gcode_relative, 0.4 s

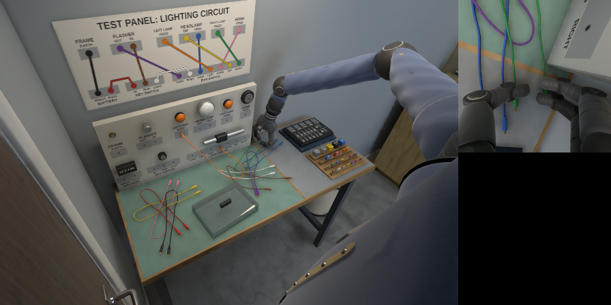R 837 -558 11, 18 11 -98, 97 15 19, 13, tips 0 -19 159, 15 18 160, -15 14 159. Base. Camera 110 247 912, 57 -47 -68, -62 -79 3

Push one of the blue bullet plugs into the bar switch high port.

G91 G1 X2.9 Y-5.7 Z0.4 A-2.6 B2.6 C15.6 S25.5
M100 (middle) 0.0 4.0 0.5
M100 (base) -0.2 -0.2 -0.1
